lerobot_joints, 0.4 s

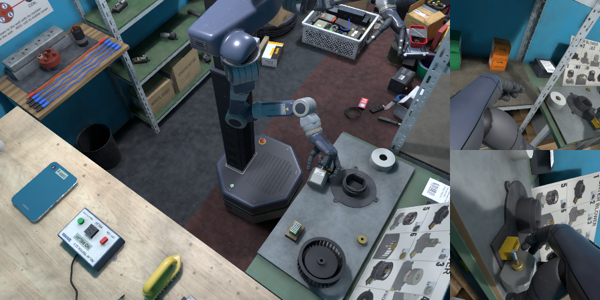R joints 42 -8 -55 120 -46 -72 -10, 426 -266 952, 10 -67 -74, 100 6 8, 67, tips 15 6 125, 23 88 125, 6 88 125, -10 40 66, -22 39 60. L joints 84 61 -65 108 105 -69 29, 438 216 1155, -7 -82 -57, -100 9 0, 96, tips 15 12 123, 21 -106 124, 4 -106 125, -13 -107 122, -28 -104 102. Torso joints 639. Base. Camera 582 -936 2060, -38 43 -82, 84 54 -10
{"right_j1.pos": 42.4, "right_j2.pos": -8.1, "right_j3.pos": -54.7, "right_j4.pos": 119.6, "right_j5.pos": -45.9, "right_j6.pos": -71.9, "right_j7.pos": -10.2, "right_grip.pos": 70, "right_thumb_x.pos": 14.8, "right_thumb_y.pos": 5.7, "right_thumb_z.pos": 124.7, "right_index_x.pos": 23.4, "right_index_y.pos": 87.8, "right_index_z.pos": 125.3, "right_middle_x.pos": 6.5, "right_middle_y.pos": 88.4, "right_middle_z.pos": 125.0, "right_ring_x.pos": -9.9, "right_ring_y.pos": 39.9, "right_ring_z.pos": 66.1, "right_little_x.pos": -21.5, "right_little_y.pos": 39.2, "right_little_z.pos": 59.6, "left_j1.pos": 83.9, "left_j2.pos": 60.9, "left_j3.pos": -65.4, "left_j4.pos": 107.6, "left_j5.pos": 105.2, "left_j6.pos": -69.2, "left_j7.pos": 29.1, "left_grip.pos": 100, "left_thumb_x.pos": 15.0, "left_thumb_y.pos": 12.0, "left_thumb_z.pos": 123.1, "left_index_x.pos": 21.1, "left_index_y.pos": -105.7, "left_index_z.pos": 124.2, "left_middle_x.pos": 4.0, "left_middle_y.pos": -106.2, "left_middle_z.pos": 125.3, "left_ring_x.pos": -12.5, "left_ring_y.pos": -106.9, "left_ring_z.pos": 121.5, "left_little_x.pos": -28.1, "left_little_y.pos": -104.4, "left_little_z.pos": 102.2, "t1.pos": 638.9, "forward.pos": 0.0, "left.pos": 0.0, "turn_left.pos": 0.0}

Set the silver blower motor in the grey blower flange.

{"right_j1.pos": 42.4, "right_j2.pos": -8.4, "right_j3.pos": -54.3, "right_j4.pos": 119.4, "right_j5.pos": -46.0, "right_j6.pos": -71.2, "right_j7.pos": -10.2, "right_grip.pos": 49, "right_thumb_x.pos": 14.8, "right_thumb_y.pos": 16.0, "right_thumb_z.pos": 124.7, "right_index_x.pos": 23.4, "right_index_y.pos": 76.3, "right_index_z.pos": 125.3, "right_middle_x.pos": 6.5, "right_middle_y.pos": 76.9, "right_middle_z.pos": 125.0, "right_ring_x.pos": -9.9, "right_ring_y.pos": 40.0, "right_ring_z.pos": 66.5, "right_little_x.pos": -21.4, "right_little_y.pos": 38.9, "right_little_z.pos": 60.0, "left_j1.pos": 83.9, "left_j2.pos": 60.9, "left_j3.pos": -65.4, "left_j4.pos": 107.7, "left_j5.pos": 105.2, "left_j6.pos": -69.2, "left_j7.pos": 29.1, "left_grip.pos": 100, "left_thumb_x.pos": 15.0, "left_thumb_y.pos": 12.0, "left_thumb_z.pos": 123.1, "left_index_x.pos": 21.1, "left_index_y.pos": -105.6, "left_index_z.pos": 124.2, "left_middle_x.pos": 4.0, "left_middle_y.pos": -106.2, "left_middle_z.pos": 125.3, "left_ring_x.pos": -12.6, "left_ring_y.pos": -106.9, "left_ring_z.pos": 121.5, "left_little_x.pos": -28.2, "left_little_y.pos": -104.4, "left_little_z.pos": 102.2, "t1.pos": 638.9, "forward.pos": -0.1, "left.pos": -0.1, "turn_left.pos": 0.0}
